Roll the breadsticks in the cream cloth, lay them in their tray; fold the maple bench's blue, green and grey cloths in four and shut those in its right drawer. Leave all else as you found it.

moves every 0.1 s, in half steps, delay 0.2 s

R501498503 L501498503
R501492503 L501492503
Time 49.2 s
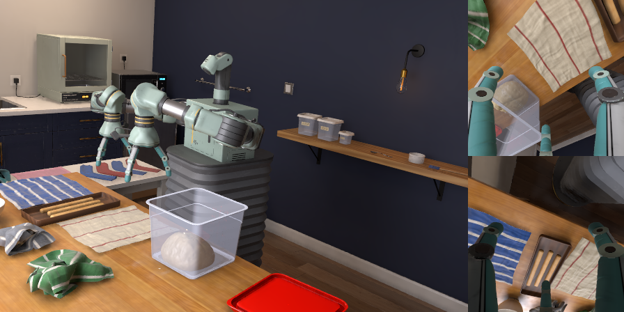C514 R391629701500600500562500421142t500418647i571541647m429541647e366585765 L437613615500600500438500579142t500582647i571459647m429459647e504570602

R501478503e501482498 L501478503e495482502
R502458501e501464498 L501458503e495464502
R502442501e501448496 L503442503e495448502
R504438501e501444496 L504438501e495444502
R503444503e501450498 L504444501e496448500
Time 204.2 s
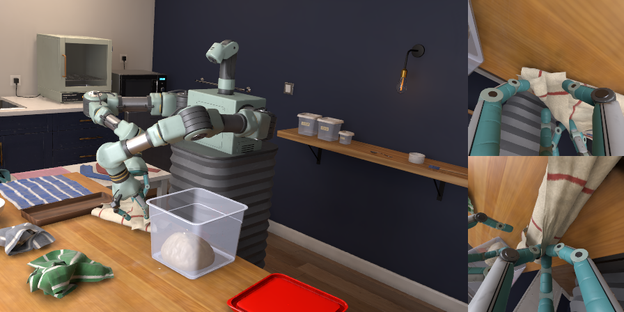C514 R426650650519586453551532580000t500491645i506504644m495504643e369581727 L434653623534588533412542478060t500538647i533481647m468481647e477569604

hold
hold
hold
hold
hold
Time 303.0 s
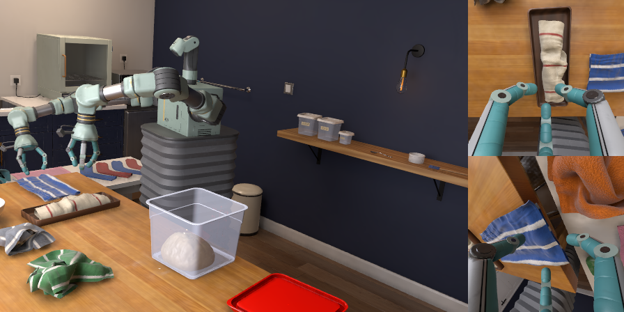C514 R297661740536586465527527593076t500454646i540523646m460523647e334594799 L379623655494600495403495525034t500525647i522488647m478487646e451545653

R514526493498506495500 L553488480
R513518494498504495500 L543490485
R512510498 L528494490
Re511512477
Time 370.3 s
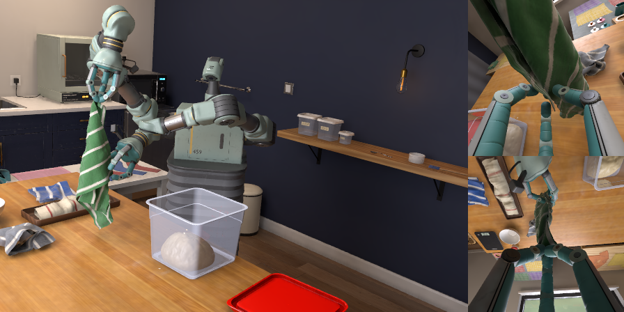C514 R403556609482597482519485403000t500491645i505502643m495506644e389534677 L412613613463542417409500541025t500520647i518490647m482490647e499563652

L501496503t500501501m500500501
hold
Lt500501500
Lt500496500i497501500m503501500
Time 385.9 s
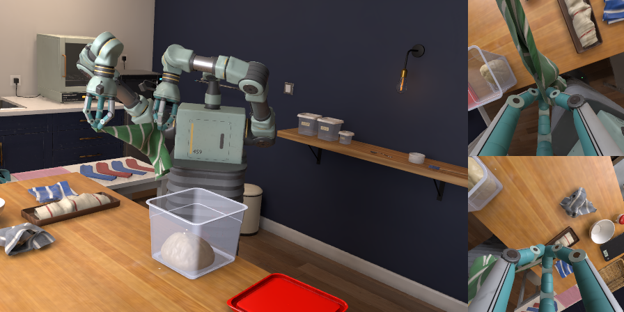C514 R400578614491599490406495535000t500491645i504501643m494506644e379537682 L443583657486597481419500559001t500508649i506494648m495493648e521536661

hold
hold
hold
hold
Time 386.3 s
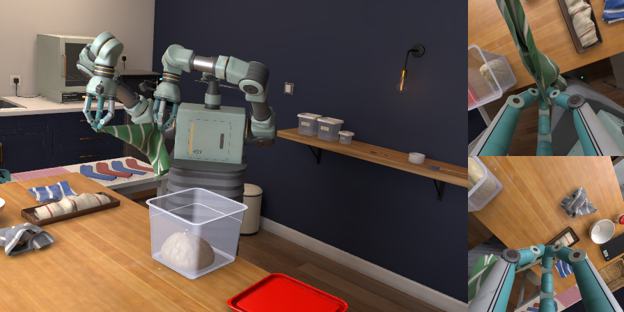C514 R400578614491599490406495535000t500491645i504501643m494506644e379537682 L444583657486597481419500559001t500508649i506494648m495493648e521536661

hold
hold
hold
hold
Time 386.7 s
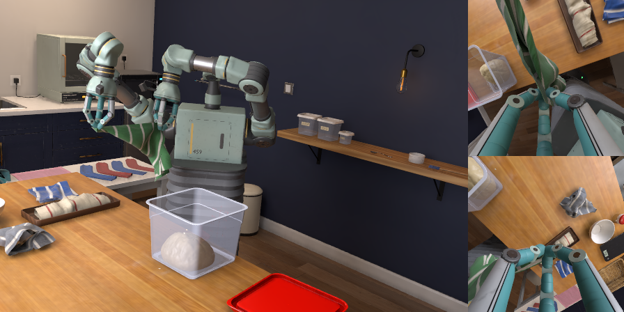C514 R400578614491599490406495535000t500491645i504501643m494506644e379537682 L444583657486597481419500559001t500508649i506494648m495493648e521536661

hold
hold
hold
hold
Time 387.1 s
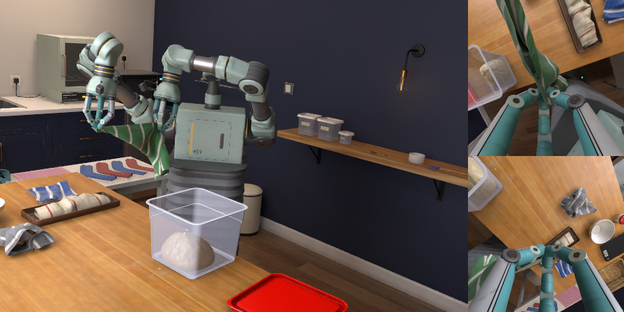C514 R400578614491599490406495535000t500491645i504501643m494506644e379537682 L444583657486597481419500559001t500508649i506494648m495493648e521536661

hold
hold
R504482501499500502500i491496495m511491493 L490510487493498506500t500488494i491508494m509510493
R504466500499500504500t500510495i492496495m510492493 L475522471484494513500t500485492i486511491m514512490
R506450496496500505500 L462538455475492520500t500484491i485511489m515513488e486534475
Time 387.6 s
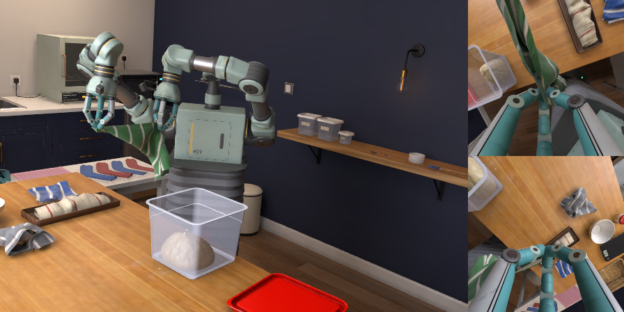C514 R400577614491599490406494535000t500491645i504501643m494506644e379537682 L443583657485597480419500559001t500508649i506494648m495493648e521536661

R507444494496500505500i492497495 L455546446467490523500
R507444494496500505500 L454554443465490523500
R509448495495500507500t500509495 L455556446465492523500m515513489
R506454496493500506500i492497496m509492494 L458558449465492523500
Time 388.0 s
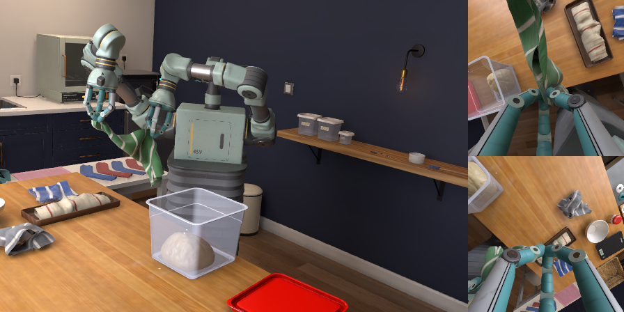C514 R401569613488599489406493535000t500491646i504501643m494506644e384533683 L436590648477591464416500555001t500508648i506494647m495493648e519541657

R506458496 L460558450465492523500
R506462496496500505500 L460558450465492523500
R509466495496498505500 L459556447466492521500
R509470495496500505500 L454552443463492522500
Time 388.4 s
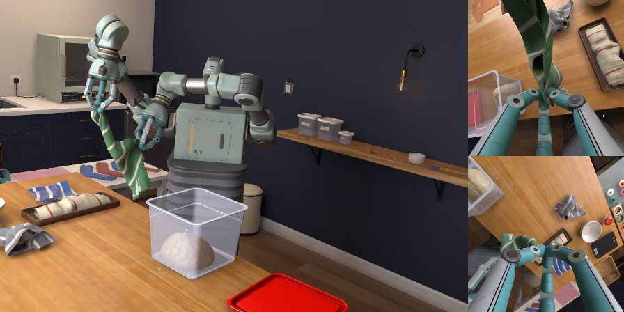C514 R401563611486598486407491535000t500491646i504501643m494506645e389530683 L429600638469579447414500550001t500508648i506494647m495493648e516546654

R510474497496500505500 L448548436461492521500i485511490
R510476497496500505500 L443544432461494523500
R509478499 L441540431461494521500
R507482498497500503500 L447536438465496518500
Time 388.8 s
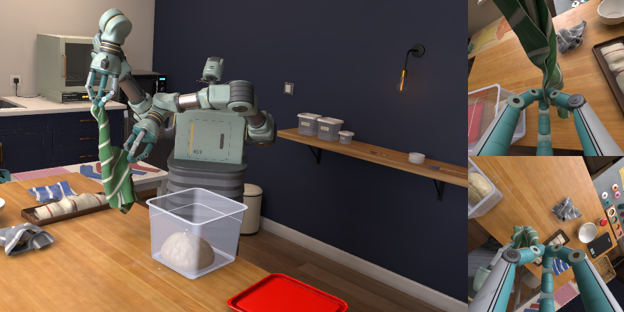C514 R402559610483597484407490535000t500491646i504501643m494506645e392528683 L421608627464562431411500546001t500508648i506494647m495493648e508553653

R507486498497500503500 L458528449470496516500
L472516467
hold
hold
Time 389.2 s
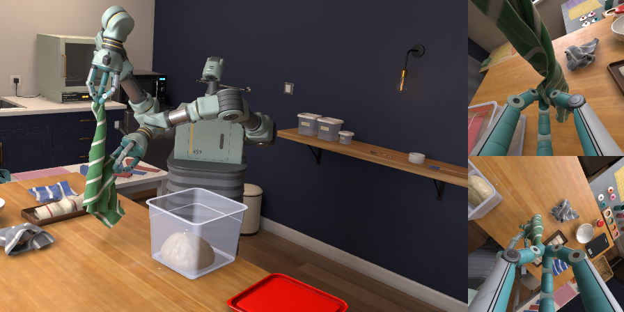C514 R403557609482597482407489535000t500491646i504501643m494506645e394527682 L413613617461546420410500544001t500508648i505494647m495493648e501560653

L502498501497500501500
hold
hold
hold
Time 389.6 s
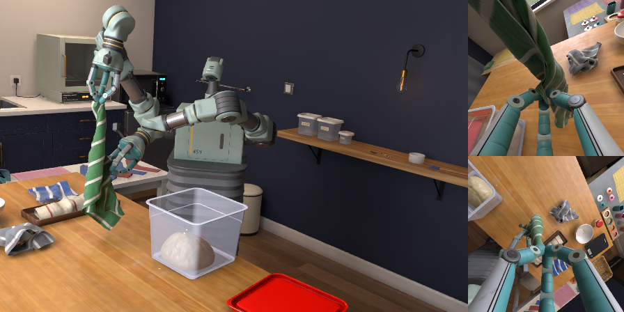C514 R403556609482597482407489535000t500491646i504501643m494506645e394527682 L412613616461544420410500544001t500508648i505494647m495493648e500561653

hold
hold
hold
hold
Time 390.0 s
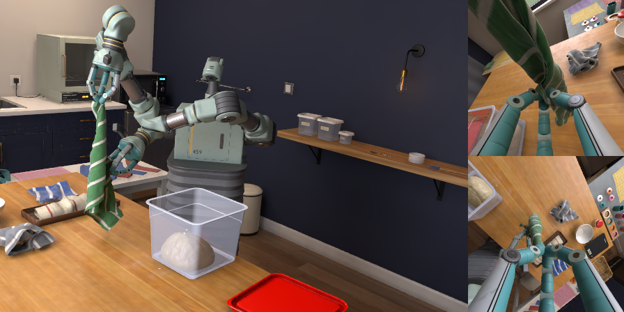C514 R403556609482597482407489535000t500491646i504501643m494506645e394527682 L412613616461544419410500544001t500508648i505494647m495493648e500561653

hold
L504496501
hold
hold
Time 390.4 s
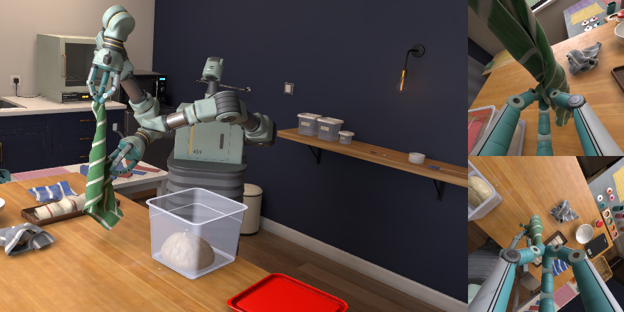C514 R403556609482597482407489535000t500491646i504501643m494506645e394527682 L412613616461544419410500544001t500508648i505494647m495493648e500561653

hold
hold
hold
R503496503497514497500
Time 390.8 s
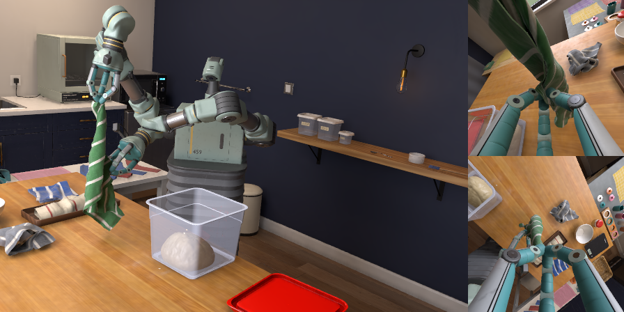C514 R403556609482597482407489535000t500491646i504501643m494506645e394527682 L412613616461544419410500544001t500508648i505494647m495493648e500561653

R503496503496528494500
R503496503492544493500
R503498503488552491500
R503498503487562489500
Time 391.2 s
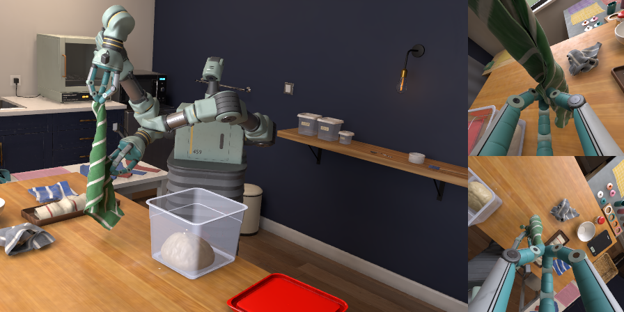C514 R403556609482597482412492546000t500491646i504501643m494506645e394527682 L412613616461544419410500544001t500508648i505494647m495493648e500561653

R503498503485568488500
R503496503486574486500
R503496503484580485500e495512485
R503496503484584485500
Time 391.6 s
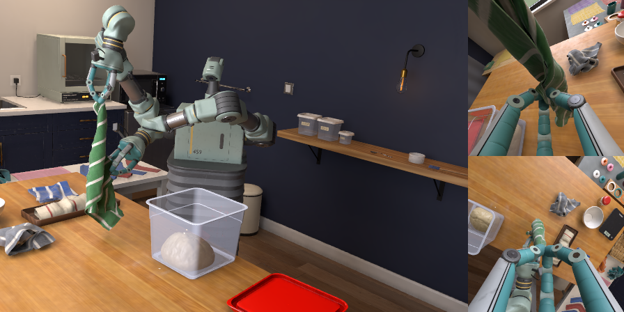C514 R403556609482597482433502575000t500491646i504501643m494506645e394527682 L412613616461544419410500544001t500508648i505494647m495493648e500561653

R503498503483588484500
R503498503483592484500
R503498503483594483500
R503496503481596482500
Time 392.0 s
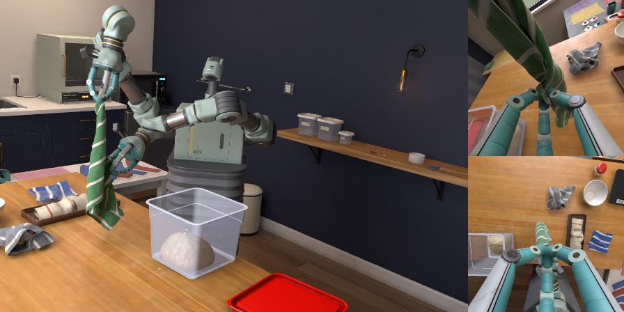C514 R403556609482597482476514596000t500491646i504501643m494506645e392529681 L412613616461544419410500544001t500508648i505494647m495493648e500561653

R503496503481598482500 L503496503
R503498503481600482500
R503498503481602482500
R503498503480602481500
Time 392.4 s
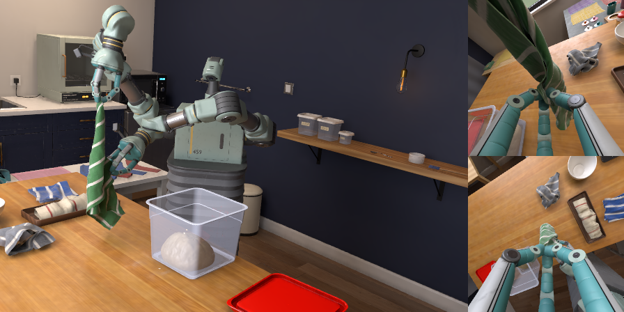C514 R403556609482597482530523593000t500491646i504501643m494506645e392530680 L412613616461544419410500544001t500508648i505494647m495493648e500561653

R503496503480602481500
R503496503481602482500
R503496503481602482500
R503498503481600482500
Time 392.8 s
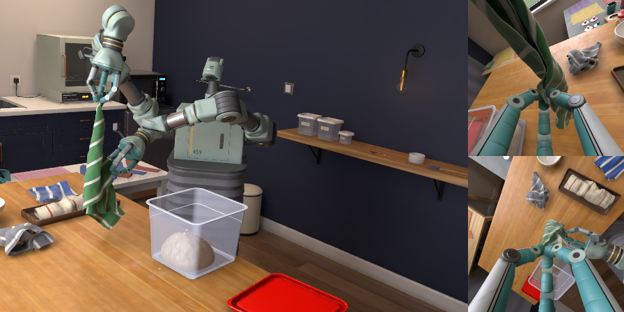C514 R403556609482597482577525559000t500491646i504501643m494506645e391531679 L412613616461544419410500544001t500508648i505494647m495493648e500561653

R504498501481598484500
R503498503481594484500
R503498503483592484500
R503496503483590484500
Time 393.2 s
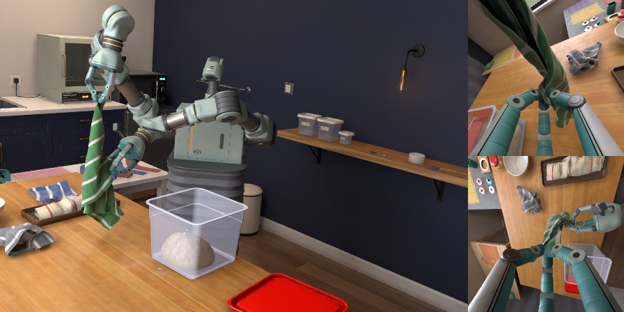C514 R403556609482597482598520507000t500491646i504501643m494506645e390532678 L412613616461544419410500544001t500508648i505494647m495493648e500561653

R503496503483588483500
R503496503484582485500
R503498503484578485500
R503498503485572488500
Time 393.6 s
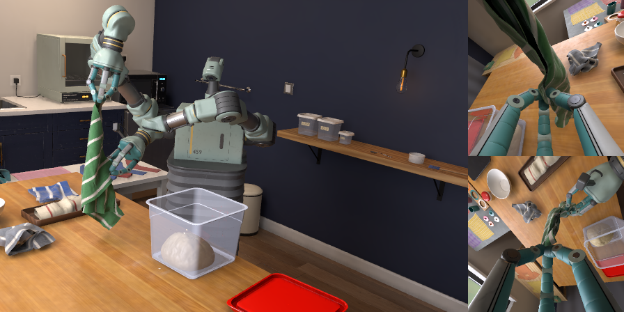C514 R403556609482597482591509459000t500491646i504501643m494506645e390533677 L412613616461544419410500544001t500508648i505494647m495493648e500561653

R503498503487566489500
R503498503489558489500
R503496503491548490500e505498498
R503496503494532493500
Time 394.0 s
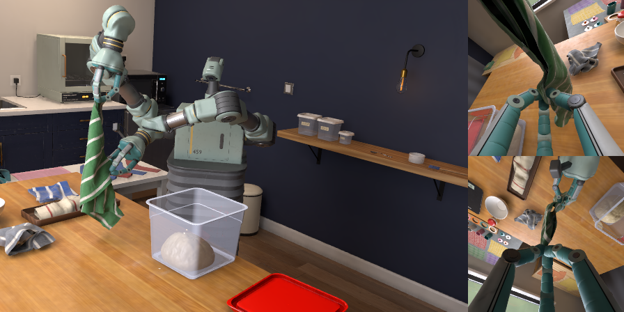C514 R403556609482597482569500428000t500491646i504501643m494506645e389534676 L412613616461544419410500544001t500508648i505494647m495493648e500561653

hold
hold
hold
hold
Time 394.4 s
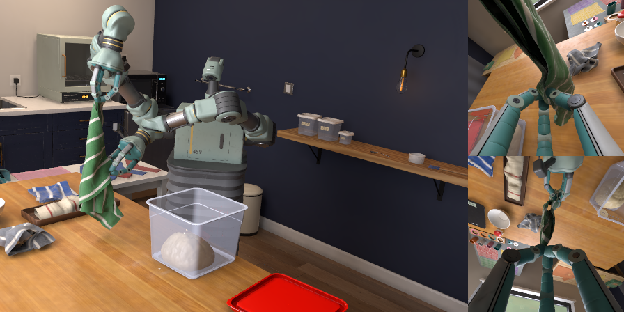C514 R403556610482597482558496419000t500491646i504501643m494506645e390533677 L412613616461544419410500544001t500508648i505494647m495493648e500561653

hold
hold
hold
hold
hold
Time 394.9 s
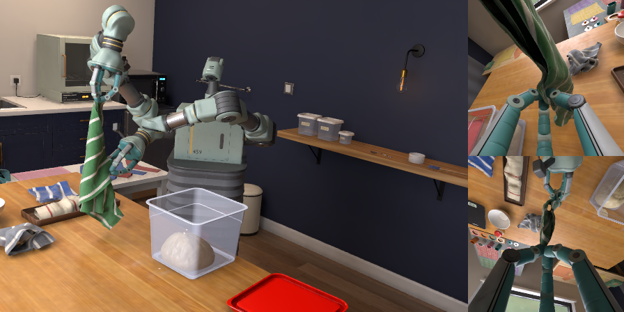C514 R403556609482597482558496419000t500491646i504501643m494506645e390533677 L412613616461544419410500544001t500508648i505494647m495493648e500561653

hold
R503492503
R503488503
R503482503
R503480503
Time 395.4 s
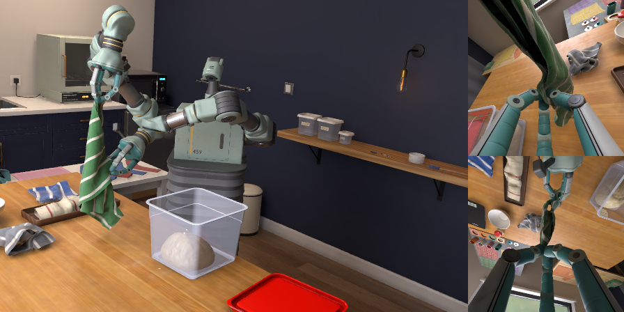C514 R403556609482597482558496419000t500491646i504501643m494506645e390533677 L412613616461544419410500544001t500508648i505494647m495493648e500561653

R503478503
R503480503
hold
hold
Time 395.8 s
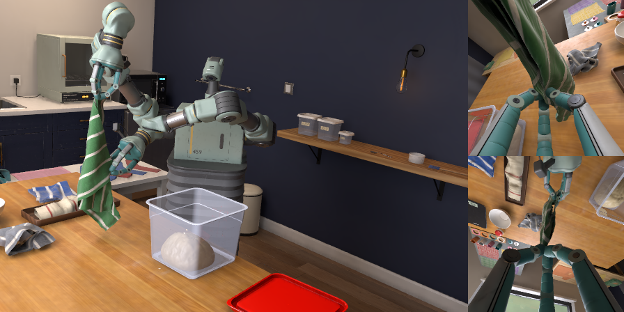C514 R403553609482597482558496419000t500491646i504501643m494506645e392531677 L412613616461544419410500544001t500508648i505494647m495493648e500561653

hold
hold
hold
Lt500491494i492507493m509509492
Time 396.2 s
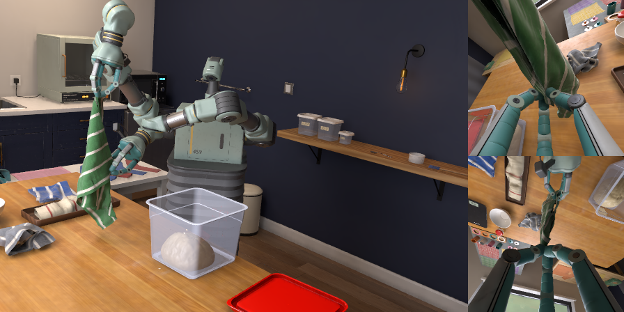C514 R403552609482597482558496419000t500491646i504501643m494506645e393531677 L412613616461544419410500544001t500508648i506494647m495493648e500561653

Lt500503497i503501497m497502497
Lt500512498i512496499m488497499
Lt500513499i513495500m486496500
hold
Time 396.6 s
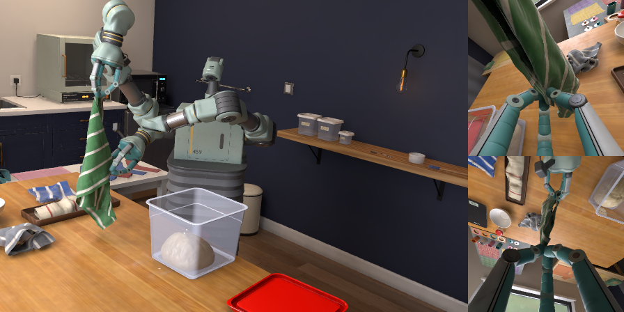C514 R403552609482597482558496419000t500491646i504501643m494506645e393531677 L412613616461544419410500544003t500510647i507495645m493494646e500561653

Lt500503500i505497501m495498500
Lm499499500
hold
hold
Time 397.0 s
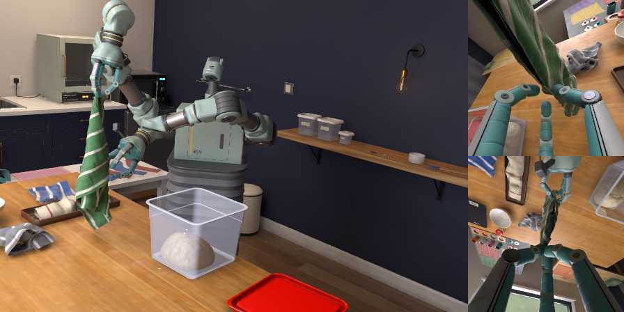C514 R403552609482597482558496419000t500491646i504501643m494506645e393531677 L412613616461544419410500544027t500522646i518490646m482490646e500561653

hold
hold
hold
hold
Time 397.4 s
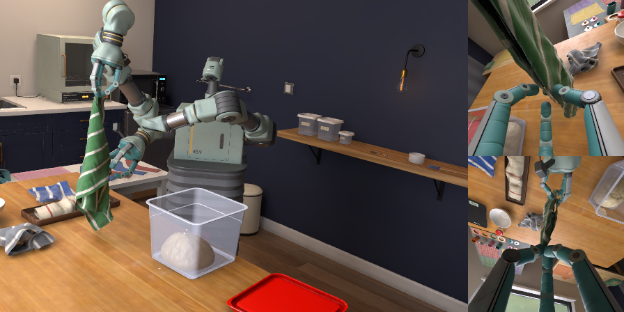C514 R403552609482597482558496419000t500491646i504501643m494506645e393531677 L412613616461544419410500544027t500521646i519489646m482489646e500561653

hold
hold
hold
hold
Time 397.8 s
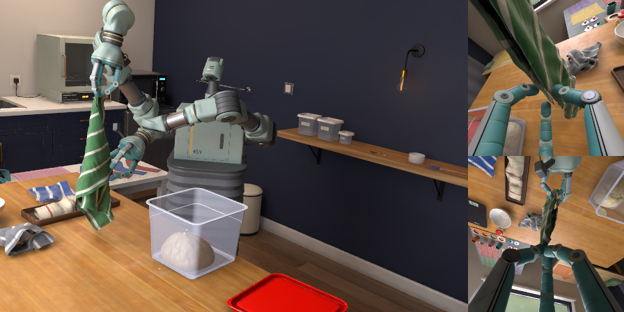C514 R403552609482597482558496419000t500491646i504501643m494506645e393531677 L412613616461544419410500544027t500521646i519489646m482489646e500561653

hold
hold
hold
hold
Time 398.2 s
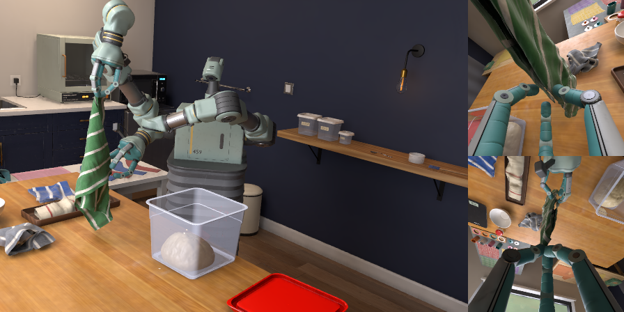C514 R403552609482597482558496419000t500491646i504501643m494506645e393531677 L412613616461544419410500544027t500521646i519489646m482489646e500561653

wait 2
L505498504
L508500507
L509502510
L509502510
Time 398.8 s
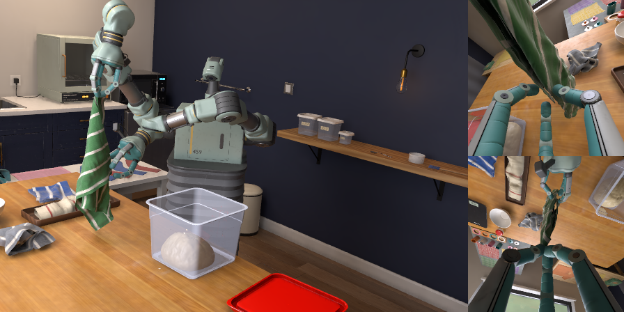C514 R403552609482597482558496419000t500491646i504501643m494506645e393531677 L412613617461544419410500544027t500521646i519489646m482489646e500561653

L508500507
L507498503
L509498499
L510498497
